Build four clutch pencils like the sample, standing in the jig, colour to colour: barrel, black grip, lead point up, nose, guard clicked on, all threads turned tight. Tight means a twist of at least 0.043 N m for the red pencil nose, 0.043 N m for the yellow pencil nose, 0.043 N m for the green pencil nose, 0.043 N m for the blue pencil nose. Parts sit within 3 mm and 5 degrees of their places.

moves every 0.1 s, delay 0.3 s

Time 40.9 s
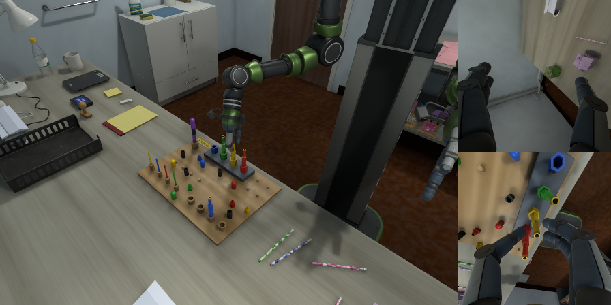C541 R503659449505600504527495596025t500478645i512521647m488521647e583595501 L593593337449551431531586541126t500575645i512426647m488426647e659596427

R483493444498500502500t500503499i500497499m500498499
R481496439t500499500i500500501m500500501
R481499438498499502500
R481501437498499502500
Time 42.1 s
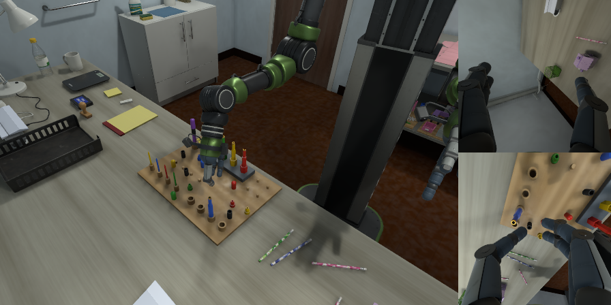C541 R488654399501600501526499596023t500480645i512519647m488519646e553591476 L593593337449551431531586541126t500575645i512426647m488426647e659596427

hold
hold
hold
R501513501499499500500
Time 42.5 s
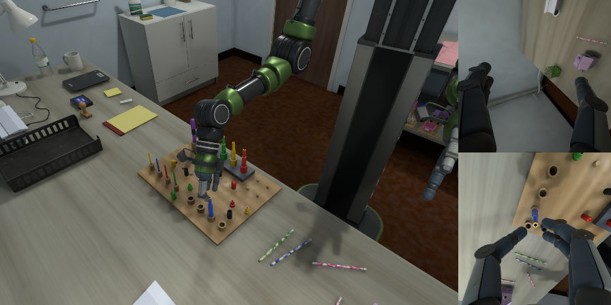C541 R485658390500600500526500597023t500480645i512519647m488519646e548588469 L593593337449551431531586541126t500575645i512426647m488426647e659596427

R501526501
R501534501
R500532500
R500526500
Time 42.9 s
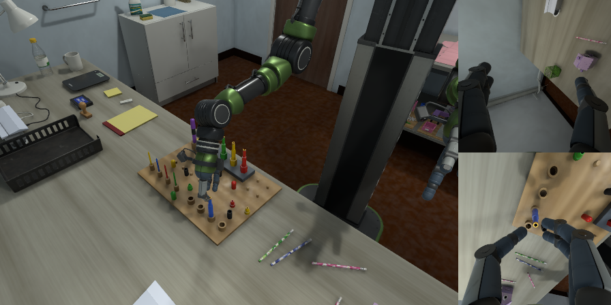C541 R485659390500600500526500597023t500480645i512519647m488520646e548588469 L593593337449551431531586541126t500575645i512426647m488426647e659596427

R500520500499500501500
R501514501
R501508501
R501503501
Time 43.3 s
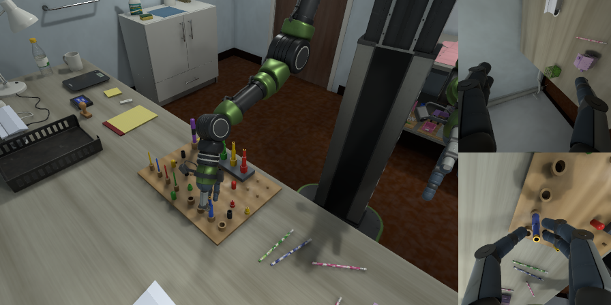C541 R485670390500600499525500597023t500480645i512519647m488520646e546586467 L593593337449551431531586541126t500575645i512426647m488426647e659596427

hold
hold
Rt500503500i500494499m500497500
Rt500504500m500496500
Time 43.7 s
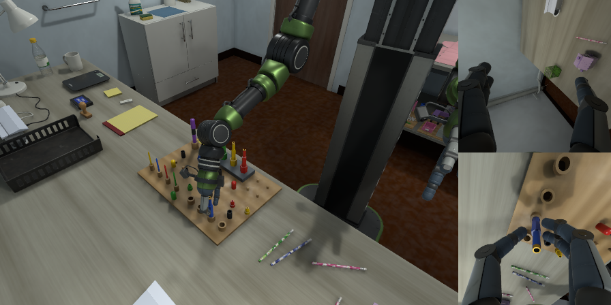C541 R485674390500600499525501597023t500480645i512519647m488520646e545586466 L593593337449551431531586541126t500575645i512426647m488426647e659596427

Ri500494499
Rt500504500i500495500m500496500
Rt500504500i500496500m500496500
Rt500504500i500496500m500496500
Rt500504500i500495500m500496500
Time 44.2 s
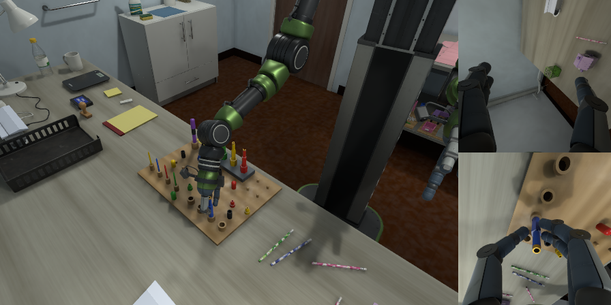C541 R485674390500600499525501597015t500483645i512514646m488516646e545586466 L593593337449551431531586541126t500575645i512426647m488426647e659596427

Rt500504500i500495500m500496500
Rt500499500i500495500m500496500
Rt500501499i500499499m500499499
Rt500505498i500497498m500498499
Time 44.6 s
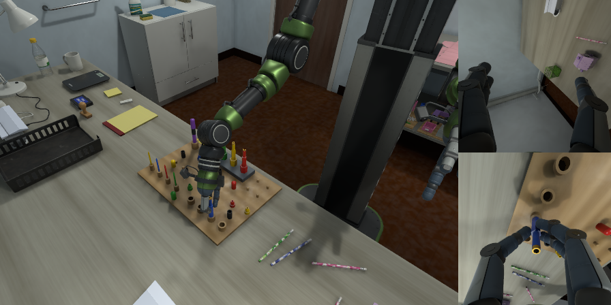C541 R485674390500600499525501597007t500487645i512510647m488512646e545586466 L593593337449551431531586541126t500575645i512426647m488426647e659596427

Rt500507498
Rm500498499
R501497501i500496499m500497499
R501494501
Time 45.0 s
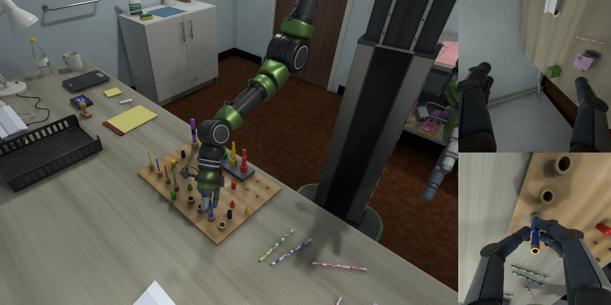C541 R485674390500600499525501597005t500487645i512508647m488511646e545586466 L593593337449551431531586541126t500575645i512426647m488426647e659596427

R501489501m500496498
R500484501t500504498i500496498
R501482501
R501482501
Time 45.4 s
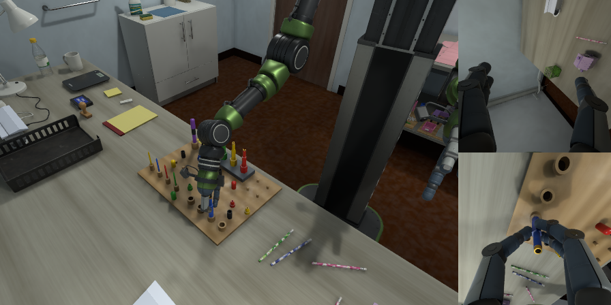C541 R485674390500600499525501597004t500489645i512508647m488512646e545586467 L593593337449551431531586541126t500575645i512426647m488426647e659596427

R501487501
hold
hold
hold
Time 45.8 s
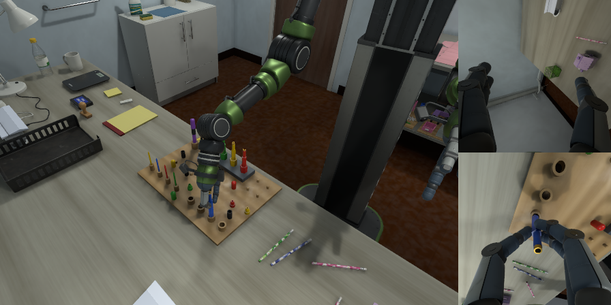C541 R485668390500600499525501597004t500489645i512508646m488511646e547587468 L593593337449551431531586541126t500575645i512426647m488426647e659596427

R500490507
R500481516
R500476534501501500500
R501476550
